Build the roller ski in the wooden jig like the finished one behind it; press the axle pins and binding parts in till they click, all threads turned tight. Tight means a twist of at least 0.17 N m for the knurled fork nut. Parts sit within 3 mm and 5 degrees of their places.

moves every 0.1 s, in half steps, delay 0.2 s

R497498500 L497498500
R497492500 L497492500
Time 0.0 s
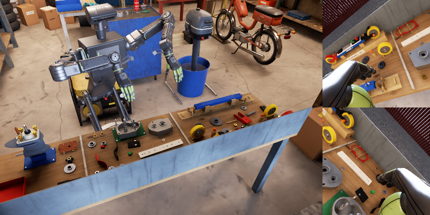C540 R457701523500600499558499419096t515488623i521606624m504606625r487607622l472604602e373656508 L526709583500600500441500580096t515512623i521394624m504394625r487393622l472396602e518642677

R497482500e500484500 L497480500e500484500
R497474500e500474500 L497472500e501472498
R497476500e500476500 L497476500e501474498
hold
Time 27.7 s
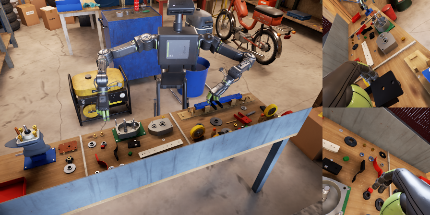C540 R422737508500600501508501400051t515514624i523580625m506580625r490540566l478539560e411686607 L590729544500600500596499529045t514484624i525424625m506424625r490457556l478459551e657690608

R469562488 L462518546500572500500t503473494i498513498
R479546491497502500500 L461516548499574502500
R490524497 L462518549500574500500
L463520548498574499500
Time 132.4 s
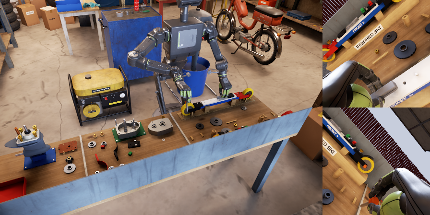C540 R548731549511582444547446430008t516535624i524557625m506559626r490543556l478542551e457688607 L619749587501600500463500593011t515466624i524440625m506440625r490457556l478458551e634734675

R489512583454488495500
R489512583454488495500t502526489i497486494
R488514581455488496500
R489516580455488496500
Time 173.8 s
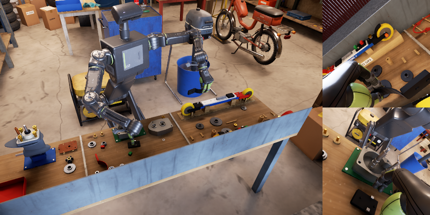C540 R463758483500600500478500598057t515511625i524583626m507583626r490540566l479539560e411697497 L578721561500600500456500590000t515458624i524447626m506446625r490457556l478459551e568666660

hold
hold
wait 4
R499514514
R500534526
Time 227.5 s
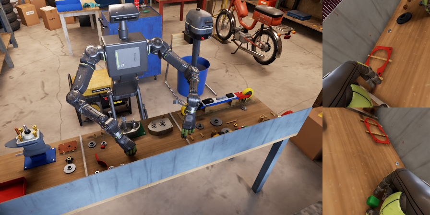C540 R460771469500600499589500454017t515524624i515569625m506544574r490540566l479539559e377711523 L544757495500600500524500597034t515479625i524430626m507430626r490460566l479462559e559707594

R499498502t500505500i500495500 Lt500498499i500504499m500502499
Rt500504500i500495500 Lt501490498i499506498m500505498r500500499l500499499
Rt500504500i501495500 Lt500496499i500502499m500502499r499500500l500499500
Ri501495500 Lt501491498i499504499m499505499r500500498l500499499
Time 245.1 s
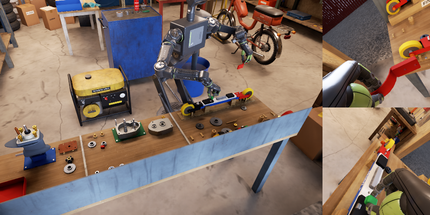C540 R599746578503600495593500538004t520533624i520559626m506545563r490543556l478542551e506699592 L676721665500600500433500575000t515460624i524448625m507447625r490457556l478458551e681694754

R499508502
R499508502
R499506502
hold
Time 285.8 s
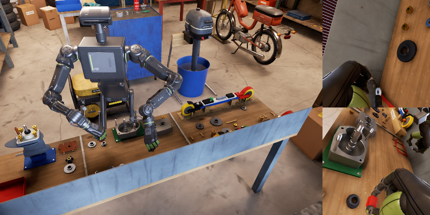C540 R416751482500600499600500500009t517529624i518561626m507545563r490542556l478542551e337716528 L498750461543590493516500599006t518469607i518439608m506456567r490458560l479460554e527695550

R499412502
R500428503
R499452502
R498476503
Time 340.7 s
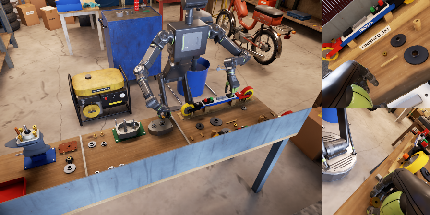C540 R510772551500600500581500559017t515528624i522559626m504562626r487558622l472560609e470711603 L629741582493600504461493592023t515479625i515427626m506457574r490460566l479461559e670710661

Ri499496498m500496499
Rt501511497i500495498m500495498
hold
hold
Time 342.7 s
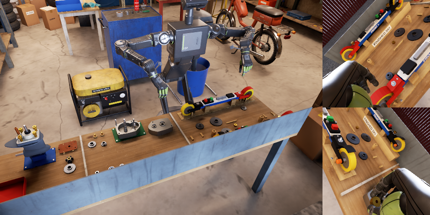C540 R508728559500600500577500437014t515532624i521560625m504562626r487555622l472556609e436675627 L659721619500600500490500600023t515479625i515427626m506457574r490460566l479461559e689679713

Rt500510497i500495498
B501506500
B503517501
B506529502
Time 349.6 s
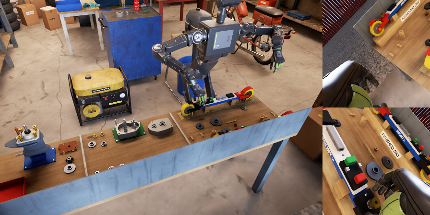C540 R575749568499600499578501438045t515517625i521577625m504577625r487577622l472579609e503688633 L723721633500600500489500599023t515479625i515427626m506457574r490460566l479461559e750679727

R516498489500534500500t500501500
R515498487500534500500
R516498482498524499500t500506499
R513498477498512499500t500509499
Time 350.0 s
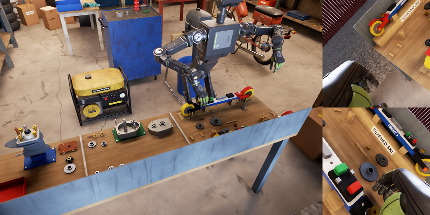C540 R578749565499600500564501423051t515511625i521577625m504577625r487577622l472579609e505693632 L722720633500600500489500599023t515479625i515427626m506457574r490460566l479461559e750679727

R507498475t499512499
R498498476t496513499
R487498480t494510499
R479498489t492508499
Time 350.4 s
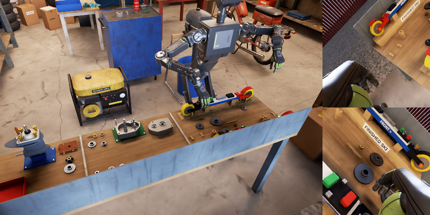C540 R581749561500600500559500420045t521517624i521577625m504577625r487577622l472579609e508698630 L723721633500600500489500599023t515479625i515427626m506457574r490460566l479461559e750679728

R476500499t493502500
R474500510t495497500
R478500519t496493501
R484502523t498490501
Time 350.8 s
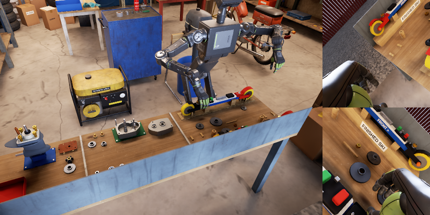C540 R577748559500600500560500420033t513529623i521577625m504577625r487577622l472579609e506695631 L723721633500600500489500599023t515479625i515427626m506457574r490460566l479461559e750679727

R492502527t500486502
R501502528t504483502
R509502525t507482503
R517502518t510487502
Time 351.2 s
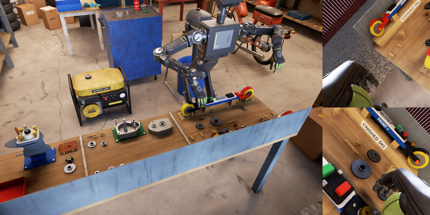C540 R575748563500600499560500420039t506523623i521577625m504577625r487577622l472579609e504691633 L722721633500600500489500599023t515479625i515427626m506457574r490460566l479461559e750679727

R521500506t511495501
R522498494t507499500
R518498486t502504500
R512500481t499507500
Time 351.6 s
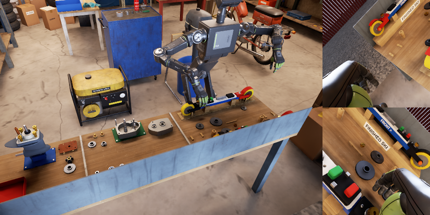C540 R579749564500600500560500420053t518509625i521577625m504577625r487577622l472579609e505694632 L723721633500600500489500599023t515479625i515427626m506457574r490460566l479461559e750679727

R503498480t497508500
R495496481t495509499
R487498485t494508499
R480500490t491507499
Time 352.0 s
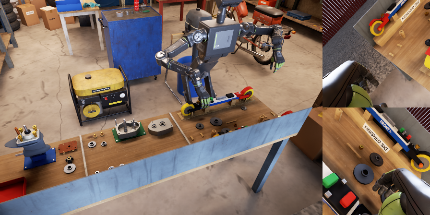C540 R581749561500600500560500420047t522514625i521577625m504577625r487577622l472579609e508698630 L723721633500600500489500599023t515479625i515427626m506457574r490460566l479461559e750679727

R475500496t489504500
R472500506t489499500
R474502518t491494500
R479502524t494490501
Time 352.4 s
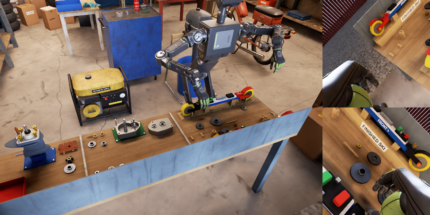C540 R578748559500600500559499420033t515528623i521577625m504577625r487577622l472579609e507696630 L723721633499600500489500599023t515479625i515427626m506457574r490460566l479461559e750679727

R489504527t498486502
R501502528t502483502
R510502523t506485502
R517498513t509491501
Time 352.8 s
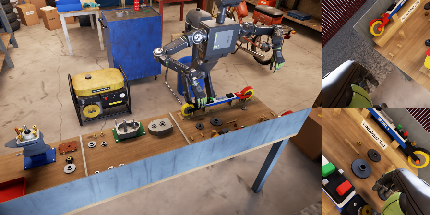C540 R575749563500600500560500420043t505519624i521577625m504577625r487577622l472579609e504691633 L722721633500600500489500599023t515479625i515427626m506457574r490460566l479461559e750679727

R520498503t508497501
R519498495t506501500
R515498487t504504500
R512498481t502506500
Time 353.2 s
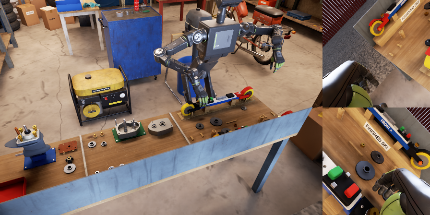C540 R579749564500600500560500420053t515508625i521577625m504577625r487577622l472579609e505694632 L723721633500600500489500599023t515479625i515427626m506457574r490460566l479461559e750679727

R503498480t500508500
R496498479t497511500
R488498483t494512499
R480500490t492509499
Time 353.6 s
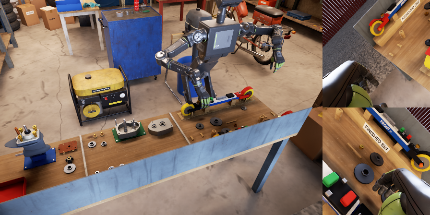C540 R581749561500600500560500420049t522512625i521577625m504577625r487577622l472579609e508698630 L723721633500600500489500599023t515479625i515427626m506457574r490460566l479461559e750679727

R474500495t490506499
R471500505t489501499
R475502516t489496500
R479504524t491491501
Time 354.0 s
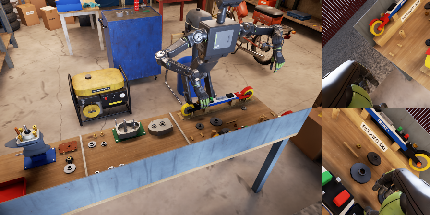C540 R578749559500600500559499420033t518528623i521577625m504577625r487577622l472579609e507696631 L723721633499600500489500599023t515479625i515427626m506457574r490460566l479461559e750679728

R486504527t495486502
R498504529t500482503
R507502530t505481503
R509500535t509486502
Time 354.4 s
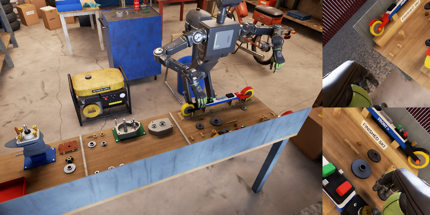C540 R575749563500600499560500420039t505523623i521577625m504577625r487577622l472579609e504691633 L722721633500600500489500599023t515479625i515427626m506457574r490460566l479461559e750679727

R505498526t509493501
R502498514t505503500
Rt502507500
hold
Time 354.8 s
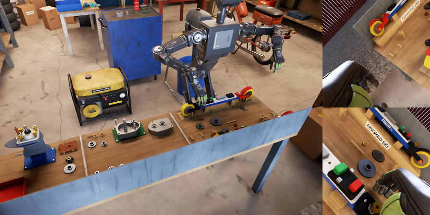C540 R576749568500600500560500420052t515510625i521577625m504577625r487577622l472579609e502689634 L723721633500600500489500599023t515479625i515427626m506457574r490460566l479461559e750679727

Rt500504500
hold
R498498499
R497498490
R498498483
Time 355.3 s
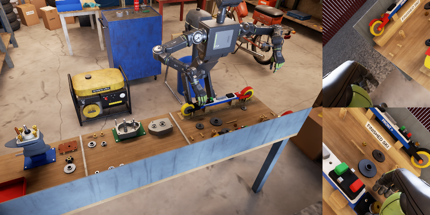C540 R576749568500600500560500420045t515517625i521577625m504577625r487577622l472579609e502689634 L723721633500600500489500599023t515479625i515427626m506457574r490460566l479461559e750679727

R505498486
R513498493
R516498492t500502500
R519498489
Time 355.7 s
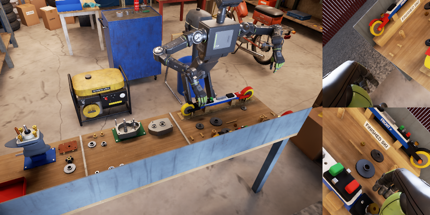C540 R577749565500600500560500420047t515515625i521577625m504577625r487577622l472579609e504692633 L723721633500600500489500599023t515479625i515427626m506457574r490460566l479461559e750679727

R516498482t500507499
R513498477t499510499
R504498475t497512499
R491498478t494512499
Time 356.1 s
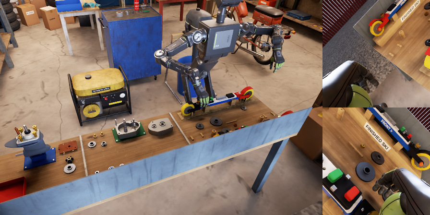C540 R580749563500600500560500420052t519510625i521577625m504577625r487577622l472579609e507697630 L723720633500600500489500599023t515479625i515427626m506457574r490460566l479461559e750679727

R482500484t493509499
R476500492t491505499
R474502505
R476502514t495495500
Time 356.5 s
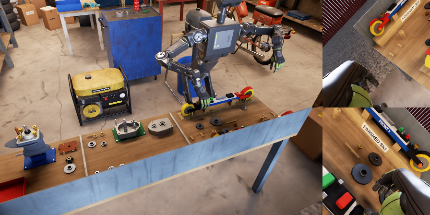C540 R579749559500600500560500420036t517525623i521577625m504577625r487577622l472579609e508697630 L723721633500600500489500599023t515479625i515427626m506457574r490460566l479461559e750679728

R483500522t497492501
R489502527t499488502
R496502528t502485502
R505502526t506484502
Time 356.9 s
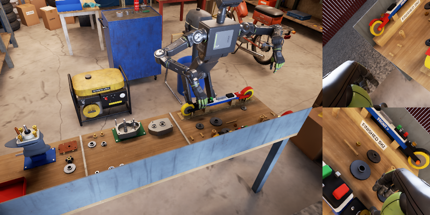C540 R575749561500600499560499420032t509529622i521577625m504577625r487577622l472579609e504692632 L723721633500600500489500599023t515479625i515427626m506457574r490460566l479461559e750679728

R514500521500500500500t509486502
R520498510t511492501
R521498499t508498501
R520500490t505501500
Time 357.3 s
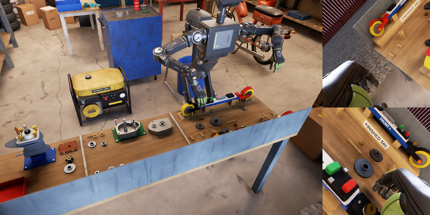C540 R576749565500600499560500420050t513511624i521577625m504577625r487577622l472579609e504692633 L722720633500600500489500599023t515479625i515427626m506457574r490460566l479461559e750679727

R515500484t502504500
R507498480t500506500
R499498482t497508500
R493498482t494509500
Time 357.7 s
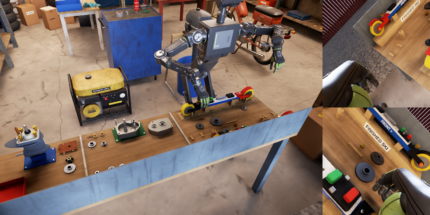C540 R580750563500600500560500420052t521509625i521577625m504577625r487577622l472579609e508698630 L723721633500600500489500599023t515479625i515427626m506457574r490460566l479461559e750679727

R484498485t492510500
R476498492t490508499
R472500501t488504499
R471502511t487498499
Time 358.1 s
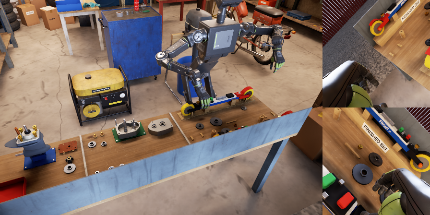C540 R580749560500600499559499420041t524520625i521577625m504577625r487577622l472579609e508698630 L723721633499600500489500599023t515479625i515427626m506457574r490460566l479461559e750679728

R474504520t488492500
R482504527t492487501
R492504529t497483502
R505504526t502483503
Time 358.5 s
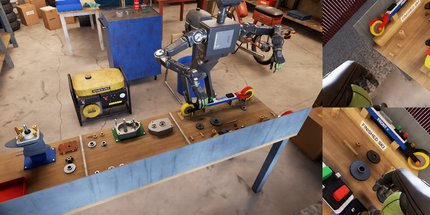C540 R575749561500600499560499420031t509531621i521577625m504577625r487577622l472579609e504693632 L723721633500600500489500599023t515479625i515427626m506457574r490460566l479461559e750679727

R515500519t507488502
R520498507t508494501
R520498497t507498501
R517498491t505502500
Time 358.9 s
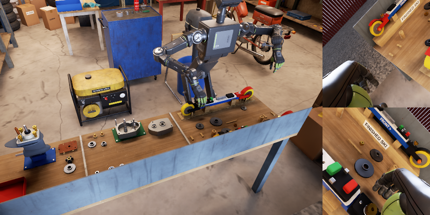C540 R576750565500600499560500420051t510511624i521577625m504577625r487577622l472579609e504693633 L722721633500600500489500599023t515479625i515427626m506457574r490460566l479461559e750679727

R513498483t504505500
R509498479t502508500
R500498480t500510500
R492498481t496513500
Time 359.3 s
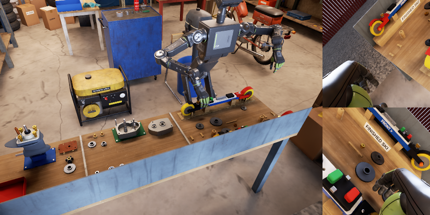C540 R580750563500600500560500420055t518507625i521577625m504577625r487577622l472579609e508698630 L723721633500600500489500599023t515479625i515427626m506457574r490460566l479461559e750679727

R484498485t494512499
R477500490t490510499
R472500501t489505499
R470502510t488499499
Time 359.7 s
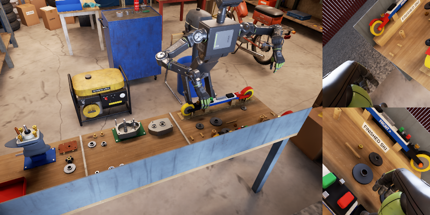C540 R580749560500600499559499420040t523521624i521577625m504577625r487577622l472579609e508698630 L723721633499600500489500599023t515479625i515427626m506457574r490460566l479461559e750679728

R475502519t490493500
R483504525t493488501
R494504528t497484502
R502502530t502482503
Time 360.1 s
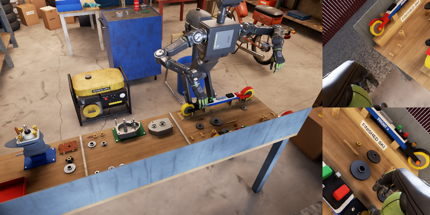C540 R575749561500600499560499420030t510531621i521577625m504577625r487577622l472579609e504693632 L723721633500600500489500599023t515479625i515427626m506457574r490460566l479461559e750679727

R507502533t507484502
R506498532500498500500t509496502i500495500m500495500r500495500l500496500
R492494524500486500500t506501500
R479492514500470500500t503502500m500495500r500495500l501495500
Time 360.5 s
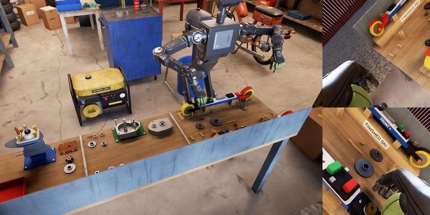C540 R575750567500600499560500420049t510513624i521576625m504577625r487577622l472579609e502689634 L722721633500600500489500599023t515479625i515427626m506457574r490460566l479461559e750679727

R481494505500456500500i500496500m500495500r500495500l501495500
R492496501501446498500t501504500i500499500m500499500
R500496500501440498500t501509499i499497499m500499499
R502498501500440500500t500506500i500498500m500499500
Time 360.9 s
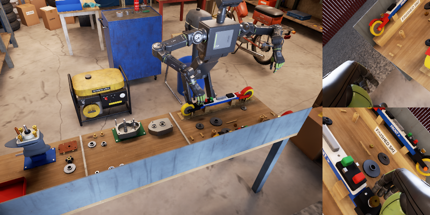C540 R573749569499600499578500437041t514514624i521571625m504570625r487570622l473573609e501684635 L723721633500600500489500599023t515479625i515427626m506457574r490460566l479461559e750679727

R502500501500448500500t500505500
R499504502498462499500t500504501
R499502502497478500500t500501500i500501500m500501500
Rt500505500i500498500m500498500
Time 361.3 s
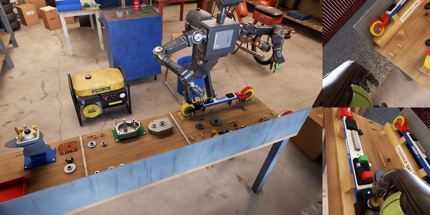C540 R573749569500600500596500473032t515522624i521568625m504569625r487569622l473571609e505692632 L723721633500600500489500599023t515479625i515427626m506457574r490460566l479461559e750679727

Rt500501500i500501500m499500500
Rt500506499i500498500m500498500
R499498502t500505500i500496500m500495500r500495500l500495500
hold
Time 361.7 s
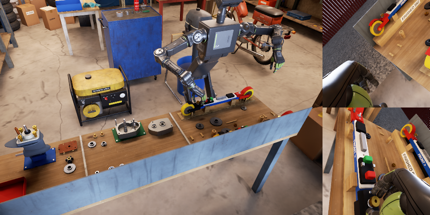C540 R573749569500600499598500479028t515525624i521568625m504568625r487569622l473571609e505693632 L723721633500600500489500599023t515479625i515427626m506457574r490460566l479461559e750679727

Ri500496500m500495500r500494500l500495500
Rt500503500i500496500m500495500r500494500l500495500
Rt500503500i500496500m500498500r500495500l500495500
Rt500504500i500498500m500500499r500494500l500495500
